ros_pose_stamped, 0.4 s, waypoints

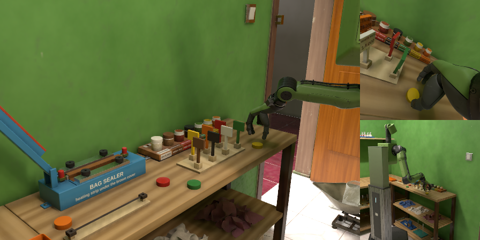R 388 -322 857, 0 -1 -100, 87 -49 1, 50, tips 15 14 125, 24 79 126, 6 80 126, -10 40 66. Base. Camera 75 961 1320, 43 -85 -30, -89 -45 1
pose: {position: {x: 0.3883, y: -0.3215, z: 0.8573}, orientation: {x: 0.863, y: 0.505, z: -0.001, w: 0.003}}
gripper: {position: 0.0502}
thumb: {thumb_x: 0.0151, thumb_y: 0.0142, thumb_z: 0.1245}
index: {index_x: 0.0241, index_y: 0.0792, index_z: 0.1258}
middle: {middle_x: 0.0060, middle_y: 0.0797, middle_z: 0.1256}
ring: {ring_x: -0.0099, ring_y: 0.0404, ring_z: 0.0656}
base: {forward: 0.0000, left: 0.0000, turn_left: 0.000}

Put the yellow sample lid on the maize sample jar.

pose: {position: {x: 0.3875, y: -0.3267, z: 0.8496}, orientation: {x: 0.868, y: 0.497, z: 0.000, w: -0.001}}
gripper: {position: 0.0507}
index: {index_x: 0.0241, index_y: 0.0796, index_z: 0.1255}
middle: {middle_x: 0.0060, middle_y: 0.0796, middle_z: 0.1256}
ring: {ring_x: -0.0099, ring_y: 0.0404, ring_z: 0.0657}
